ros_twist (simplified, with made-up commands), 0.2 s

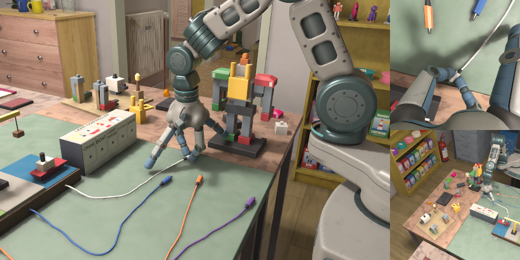R 550 -5 19, -2 -9 -100, 95 -31 1, 7, tips 0 -13 158, 124 0 138, 0 13 158, -124 0 138. Base. Camera 74 662 460, 52 -75 -41, -81 -58 3

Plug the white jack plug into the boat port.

twist: {linear: {x: -0.003, y: 0.001, z: 0.001}, angular: {x: 0.00, y: 0.00, z: 0.00}}
gripper: {position: 0.000}
thumb: {thumb_x: 0.000, thumb_y: 0.008, thumb_z: -0.012}
index: {index_x: -0.031, index_y: 0.000, index_z: 0.028}
middle: {middle_x: 0.000, middle_y: -0.018, middle_z: -0.022}
ring: {ring_x: 0.031, ring_y: 0.000, ring_z: 0.028}
cmd_vel: {linear: {x: 0.000, y: 0.000}, angular: {z: 0.00}}
